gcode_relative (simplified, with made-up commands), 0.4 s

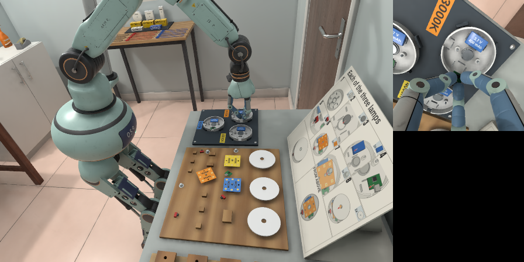R 514 48 47, 1 -2 -100, 100 5 1, 7, tips 0 -11 147, 11 6 147, -10 6 147. Base. Camera 581 -759 617, -24 75 -61, 97 20 -14

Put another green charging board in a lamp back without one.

G91 G1 X-3.0 Y8.3 Z-1.0 A-12.2 B-7.6 C0.8 S0.0
